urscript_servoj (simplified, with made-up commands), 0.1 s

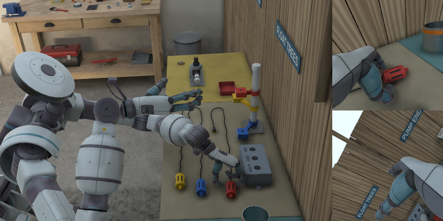R joints 103 62 -20 132 47 -74 139, 666 -254 582, 70 72 3, 72 -69 -6, 119, tips 21 -14 152, 30 130 154, 6 130 155. L joints 95 19 -60 92 37 -65 57, 864 -131 22, 6 -35 -93, -98 17 -13, 34, tips 23 -21 139, 24 -95 140, 9 -55 93. Torso joints 299. Base. Camera 598 -1403 1211, 1 85 -53, 100 -6 -7
right: servoj([1.8028, 1.0826, -0.3535, 2.3126, 0.8243, -1.2918, 2.4234])
right: rq_move(0)
right: set_thumb([0.021, -0.014, 0.152])
right: set_index([0.030, 0.130, 0.154])
right: set_middle([0.006, 0.130, 0.155])
left: servoj([1.6625, 0.3380, -1.0515, 1.6029, 0.6514, -1.1399, 1.0029])
left: rq_move(183)
left: set_thumb([0.023, -0.021, 0.139])
left: set_index([0.024, -0.095, 0.140])
left: set_middle([0.009, -0.055, 0.093])
set_torso([0.299])
set_base([0.000, 0.000, 0.0000])

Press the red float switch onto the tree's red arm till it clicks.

right: servoj([1.8038, 1.0817, -0.3542, 2.3126, 0.8238, -1.2924, 2.4233])
left: servoj([1.6518, 0.3314, -1.0547, 1.5914, 0.6456, -1.1325, 1.0017])
left: rq_move(182)
left: set_index([0.023, -0.096, 0.140])
left: set_middle([0.008, -0.055, 0.093])
set_base([0.000, 0.000, 0.0003])
